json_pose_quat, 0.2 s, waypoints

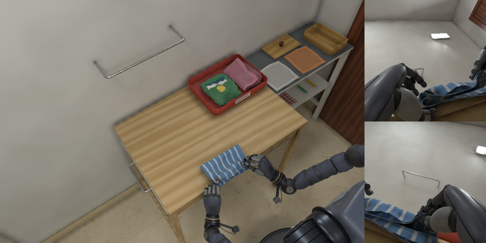R 493 64 852, 81 53 -25, 29 1 96, 0, tips 14 44 124, 22 53 126, 2 49 125, -13 47 122, -28 49 109. L 485 217 836, 76 -64 -9, -12 0 -99, 30, tips 15 -16 124, 15 -78 125, 7 -44 74, -10 -40 66, -21 -39 59. Base. Camera 43 551 2099, 53 -24 -81, -51 -86 -8
{"right": {"position": [0.493, 0.064, 0.852], "rotation": [0.247, 0.427, 0.665, 0.560], "gripper": 0.000, "thumb": [0.014, 0.044, 0.124], "index": [0.022, 0.053, 0.126], "middle": [0.002, 0.049, 0.125], "ring": [-0.013, 0.047, 0.122], "little": [-0.028, 0.049, 0.109]}, "left": {"position": [0.485, 0.217, 0.836], "rotation": [0.259, -0.340, 0.656, -0.622], "gripper": 0.030, "thumb": [0.015, -0.016, 0.124], "index": [0.015, -0.078, 0.125], "middle": [0.007, -0.044, 0.074], "ring": [-0.010, -0.040, 0.066], "little": [-0.021, -0.039, 0.059]}, "base": [0.000, 0.000, 0.000]}

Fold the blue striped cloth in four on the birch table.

{"right": {"thumb": [0.022, 0.087, 0.098], "index": [0.018, 0.026, 0.112], "middle": [0.006, 0.037, 0.118]}, "left": {"position": [0.485, 0.216, 0.838], "gripper": 0.016, "thumb": [0.016, -0.031, 0.122], "index": [0.017, -0.063, 0.123], "middle": [0.007, -0.044, 0.072], "ring": [-0.010, -0.040, 0.064], "little": [-0.021, -0.039, 0.058]}}
